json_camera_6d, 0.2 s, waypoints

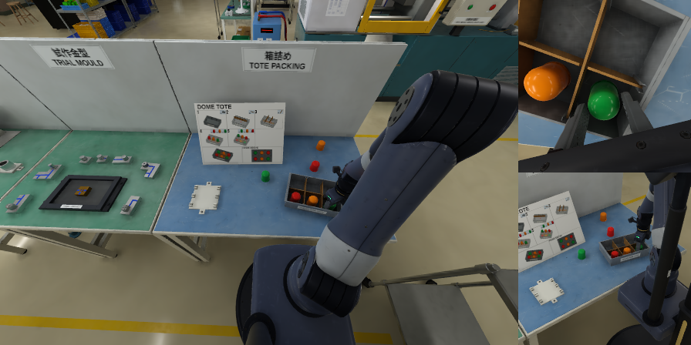R 309 135 731, 0 59 81, 92 -32 24, 45. Base. Camera 713, 0 -59 -81
{"arm": {"position": [0.309, 0.135, 0.731], "rotation": [-0.401, -0.740, 0.540, 0.916, -0.322, 0.238], "gripper": 0.045}, "base": [0.000, 0.000, 0.000]}

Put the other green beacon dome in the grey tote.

{"arm": {"position": [0.309, 0.125, 0.719], "rotation": [-0.401, -0.741, 0.540, 0.916, -0.322, 0.238], "gripper": 0.045}, "base": [0.000, 0.000, 0.000]}
